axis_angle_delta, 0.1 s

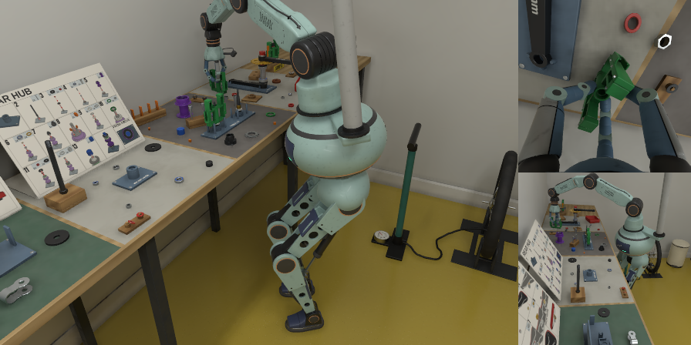R 307 -576 860, 0 0 -100, 72 70 0, 19, tips 0 -22 146, 13 9 145, -11 8 145. Base. Camera 205 1269 1428, -3 -86 -50, -100 6 -4

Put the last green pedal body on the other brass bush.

position: 0.0 0.0 0.2; gripper: 0.4; thumb: 0.0 0.7 -0.3; index: -0.3 -0.4 -0.2; middle: 0.3 -0.5 -0.2
base: 0.0 0.0 0.0
